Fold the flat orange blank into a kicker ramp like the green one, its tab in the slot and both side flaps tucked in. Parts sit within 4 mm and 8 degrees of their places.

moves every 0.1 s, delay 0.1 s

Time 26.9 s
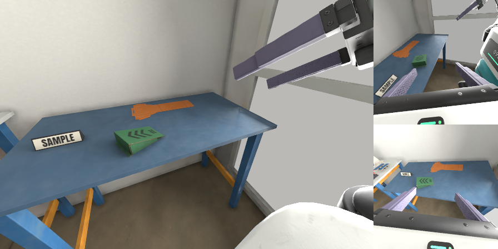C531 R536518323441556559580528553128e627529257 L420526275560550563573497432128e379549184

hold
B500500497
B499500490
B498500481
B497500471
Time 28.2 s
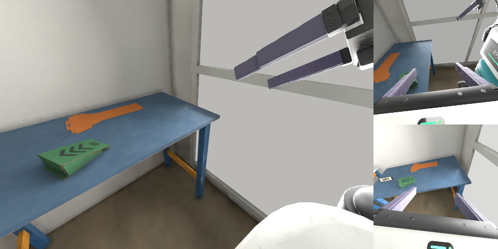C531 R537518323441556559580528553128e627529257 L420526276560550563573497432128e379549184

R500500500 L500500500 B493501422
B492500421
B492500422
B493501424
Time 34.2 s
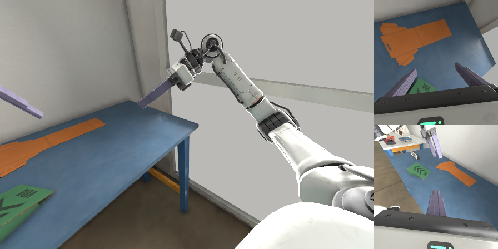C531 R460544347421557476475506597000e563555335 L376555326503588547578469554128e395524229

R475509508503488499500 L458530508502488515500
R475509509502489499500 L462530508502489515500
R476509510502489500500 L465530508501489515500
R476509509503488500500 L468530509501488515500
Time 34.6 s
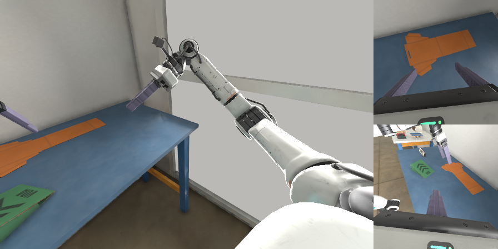C531 R449548350428559463457503590000e546551336 L359569330475585546573485567128e393530228

R476510509503489499500 L471530508501489514500
R477509509503490499500 L477528507501490513500
R479508509502490500500 L483525506501491512500
R485506506502493500500 L490518506501494509500
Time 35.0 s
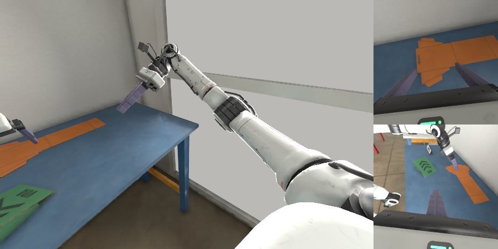C531 R439552354436561453441501581000e527541333 L348581333452577542563498578128e395536231

L494509503501496505500
L498503501
L500501500
hold
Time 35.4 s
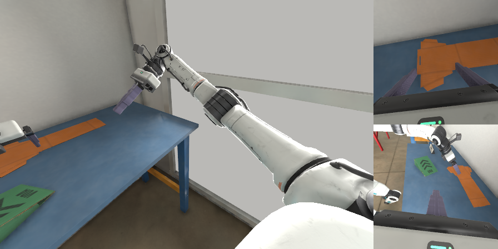C531 R438553355437561453440500580000e524539332 L347584334447574540560500580128e396537233

hold
L500501500
L499508500
L499515500
L499515500
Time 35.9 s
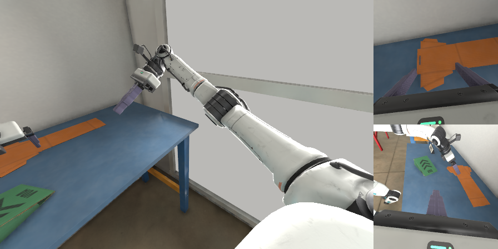C531 R438553355437562453440500580000e524539332 L347586334447574540560500580128e396539233

L500512500
L500507500
hold
hold
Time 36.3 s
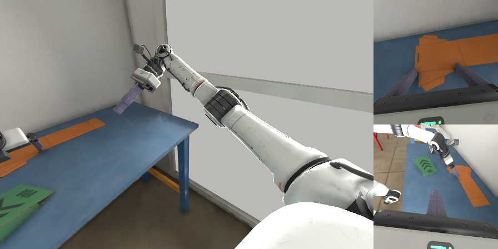C531 R438553355437561453440500580000e524539332 L346590334447574541560500580128e396541233

L500503500500500500487
hold
hold
hold
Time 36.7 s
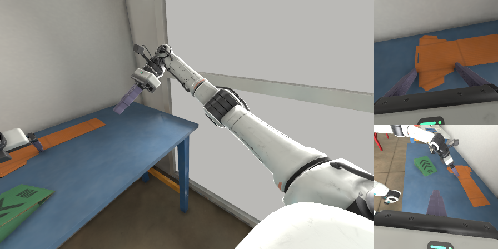C531 R438553355437561453440500580000e524539332 L346590334446574541560500580125e395541232

hold
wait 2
L500503500499500499496
hold
hold
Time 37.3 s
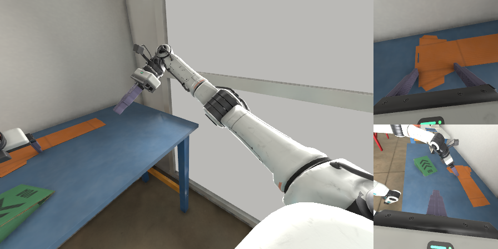C531 R438553355437561453440500580000e524539332 L346590334447574540560500580118e396540233

L500498500
L500491500500500500500
L499476500501500502500
L500464500502500503500
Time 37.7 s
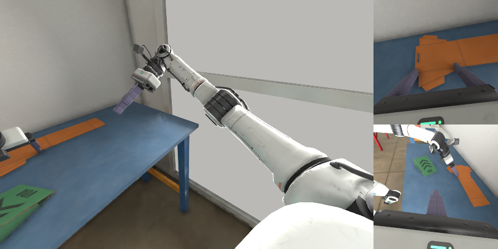C531 R438553355437561453440500580000e524539332 L346587334446574540560500580118e396538232

L505459499502501502500
L511459498501501501500
L521466495501501501500
L532475492
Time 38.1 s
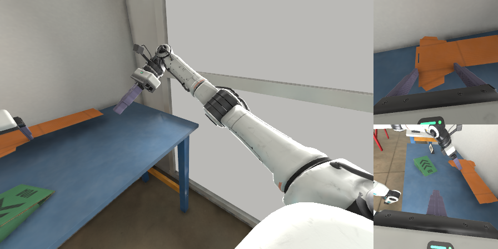C531 R438553355437561453440500580000e524539332 L350569333445571543561500579118e394530229

L541486490500501500500
L546494489500501500500
L548499488500501501500
L549501488500501500500
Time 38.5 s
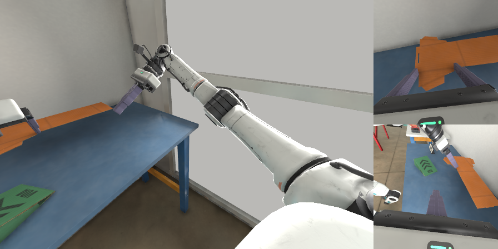C531 R438553355437561453440500580000e524539332 L368564329444570545563500578118e392527225

L549501488500501500500
L550501488500501500500
L550501488500501500500
L550501488500502500500
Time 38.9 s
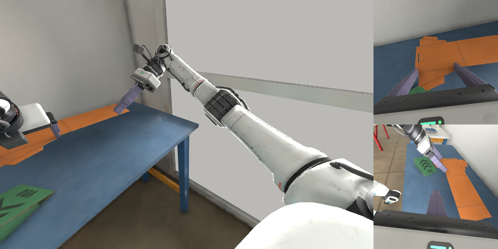C531 R438553355437561453440500580000e524539332 L390564323444569546564500577118e393526226

L550501488e510492511
L549501489500501500500
L549501489
L549502488500501500500
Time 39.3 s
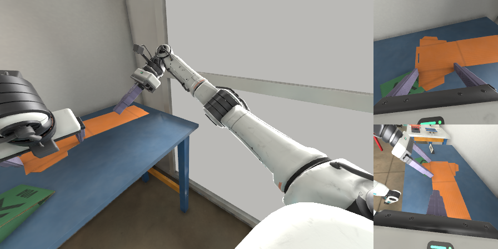C531 R438553355437561453440500580000e524539332 L412564318445568548565500576118e399523232

L547505488e519489516
L545511489501502500500e524478514
L543519489500502501500e524481514
L541525489e527488517
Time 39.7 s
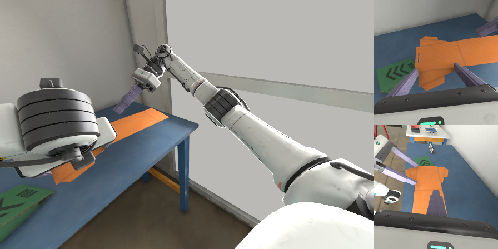C531 R438553355437561453440500580000e524539332 L433567313445567550567500574118e408516239

L540528490500501500500e528494519
L537526490e527501519
L522516494500501500500
L507506498
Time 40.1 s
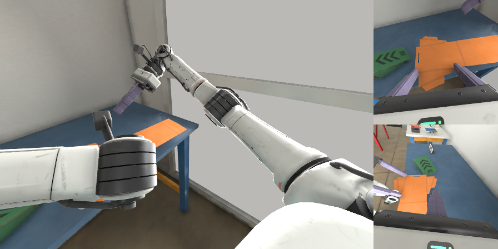C531 R438553355437561453440500580000e524539332 L449579308445567550568501573118e419515247

hold
hold
R496520495500499500500 L500501500501500500500
R491539490500498500500 L501503500
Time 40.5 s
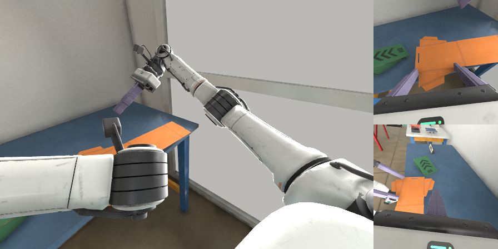C531 R437553354437561453440499580000e525542333 L450579308446567550568500573118e419516247

R490547489 L501504500501500501500
R491545489500498500500 L501503499
R491544488 L501503499501500501500
R489541486500498500500 L500504500
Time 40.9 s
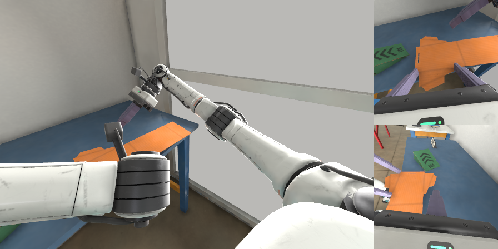C531 R433574349438562451437500578000e526555332 L450581308445566551568500573118e420516247

R489534483500498500500 L501504500501500501500
R487526480500498500500 L501503499
R486517477 L501503499
R486509477500499500500 L500504500
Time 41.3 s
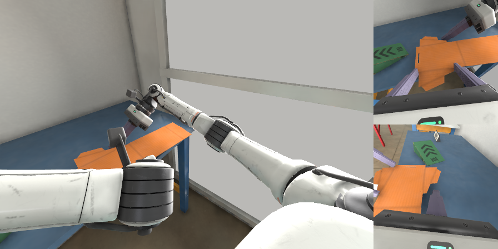C531 R428588341440562449435500576000e526563330 L451582307444564552568500573118e421517248

R491503486 L500509500
L500514500
L500515500
L500512500499500499510
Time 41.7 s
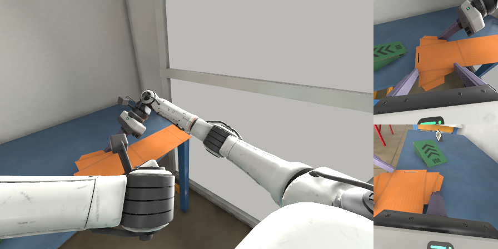C531 R425589336440562449435500576000e525564329 L451587307444564552568500573118e421520249

L500507500
R500500500
hold
hold
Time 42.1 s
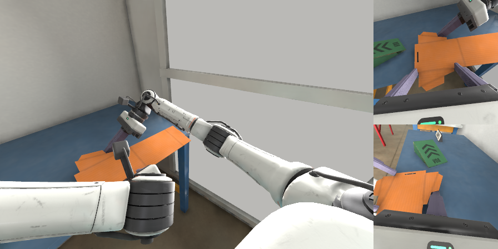C531 R425589336440562449435500576000e525564329 L451590307444565551568500573128e421521250

hold
L500488499498504499460
L499479498497509499460
L496484498496513498460
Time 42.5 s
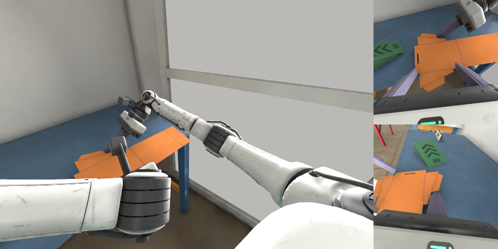C531 R425589336440562449435500576000e525565329 L450585307449567553573501569124e417518246

L494493499495515497460
L493496500494516497460
L493497500494517497460
L493498500494518497460
